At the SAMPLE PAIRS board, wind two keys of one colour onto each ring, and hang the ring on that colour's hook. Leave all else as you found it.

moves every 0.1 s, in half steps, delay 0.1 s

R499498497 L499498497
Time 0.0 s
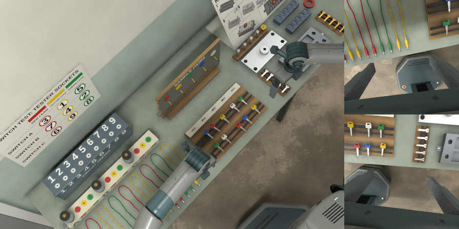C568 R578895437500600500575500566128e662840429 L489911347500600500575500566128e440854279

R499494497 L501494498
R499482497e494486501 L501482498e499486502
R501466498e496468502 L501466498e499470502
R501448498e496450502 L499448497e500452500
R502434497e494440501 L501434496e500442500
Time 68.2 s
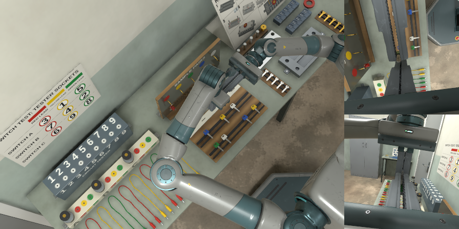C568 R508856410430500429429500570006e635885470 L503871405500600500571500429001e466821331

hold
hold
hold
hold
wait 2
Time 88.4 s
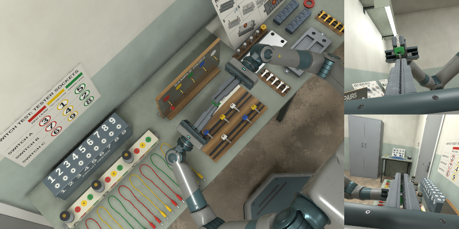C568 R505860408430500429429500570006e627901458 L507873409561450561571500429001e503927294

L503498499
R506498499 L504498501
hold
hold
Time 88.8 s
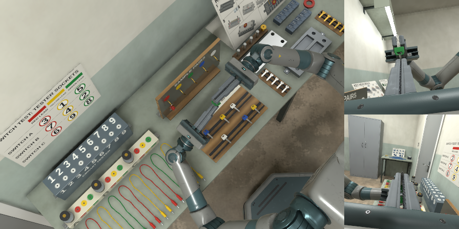C568 R505860408430500429429500570006e627901458 L507873409561450561571500429001e503927294

hold
hold
L502498497500500500515
hold
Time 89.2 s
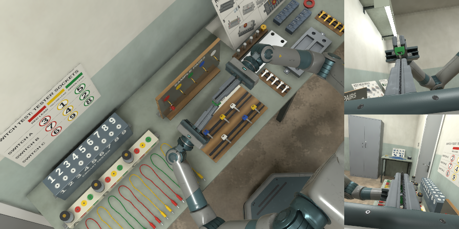C568 R506860408430500429429500570006e627901458 L508873410561450561571500429001e503927294

hold
hold
L501498498499500502500
L501498498493500507500
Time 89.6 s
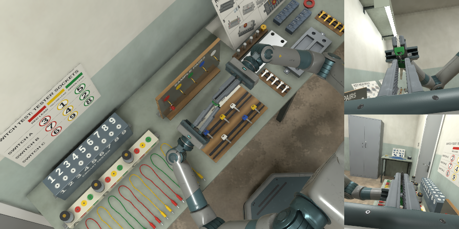C568 R506860408430500429429500570006e627901458 L508873409561450561571500429016e503927294

L499500497485500514500
L499500494475500526500
L499502494464500536500
L497500493454500546500e385390446
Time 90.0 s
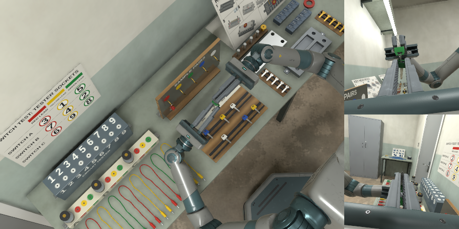C568 R506860408430500429429500570006e627901458 L507874409564458564571500429016e498923291

L496502492448500552500
L494502491444500554500
L492502490443500555500
L492500490443500555500
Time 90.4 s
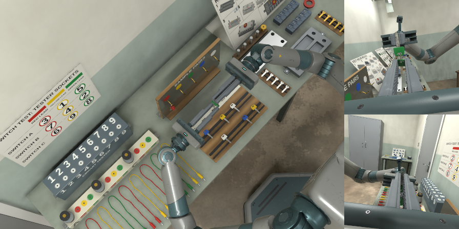C568 R505860407430500429429500570006e627901458 L507874408571501570570500429016e475898282

L492498490443500555500
L494496491443498555500
L494494491442498557500
L494492491443500558500e453358584
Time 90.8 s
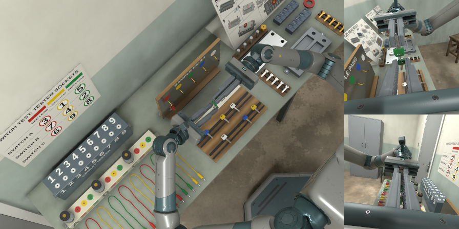C568 R505860408430500429429500570006e627901458 L506874407566539565570499429016e465880285

L494492491443500558500
L496490492443500555500
L496490492443500555500
L496488495442500557500
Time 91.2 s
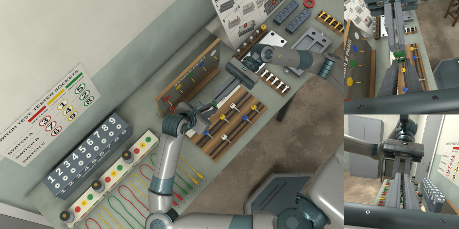C568 R505860408430500429429500570006e627901458 L504874406547575547571500429016e458858299

L496488495445500557500
L498488496447500553500e530384630
L501488496453500548500e535382608
L501490496461500539500e534388581
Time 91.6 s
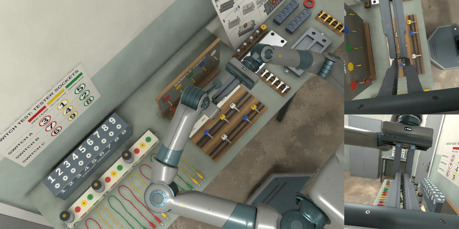C568 R506860408430500429429500570006e627901458 L504872405516597516571500429016e462834324

L501492496472500527500e529406554
L501494496484500516500e521440533
hold
hold
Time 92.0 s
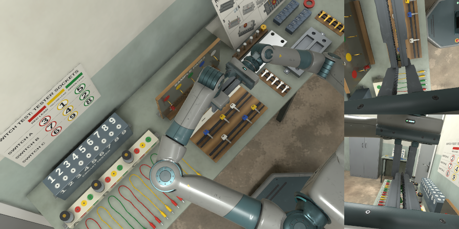C568 R506860408430500429429500570006e627901458 L504871405501600501571500429016e466823330

hold
L501498498
hold
L501498498500500500484
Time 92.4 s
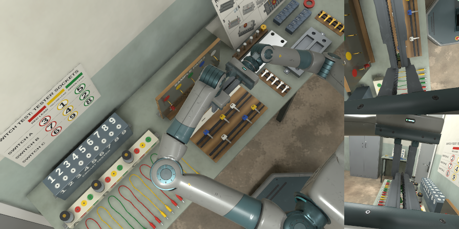C568 R506860408430500429429500570006e627901458 L504871405500600500571500429016e466821331

hold
hold
hold
hold
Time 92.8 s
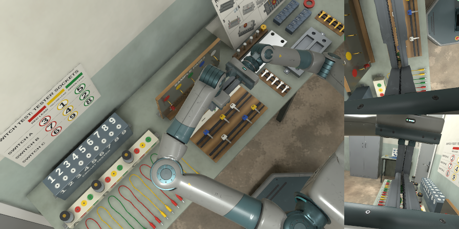C568 R506860408430500429429500570006e627901458 L503871405500600500571500429001e466821331

hold
hold
L501500498506500495500
R504500498 L501502498515500486500
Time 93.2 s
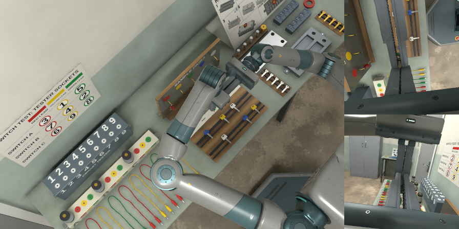C568 R506860408430500429429500570006e627901458 L504871405501600500571500429001e466822331

L501504498528500473500
L502506497538500463500
L504506498548500455500
L504508498552500448500
